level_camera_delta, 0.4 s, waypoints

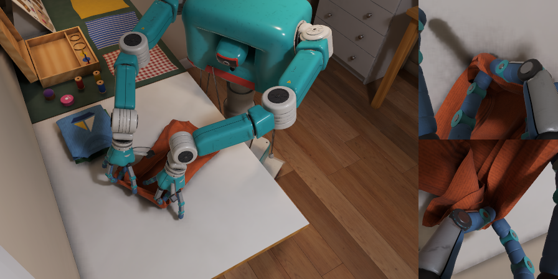R -282 943 644, -20 94 -28, -63 -34 -70, 0, tips 0 0 121, 75 0 122, 0 14 121, -75 0 122. L -135 946 567, -32 93 -19, -60 -36 -72, 1, tips 0 12 123, 75 0 122, 0 -3 124, -81 0 120. Base. Camera 982, 0 76 65, 100 0 0

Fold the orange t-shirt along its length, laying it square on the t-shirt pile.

R499504498499500500499t500506496i501500500m500491496r500500500 L499503497499499501499t500491496i501500500m500514491r496500497 B500500500
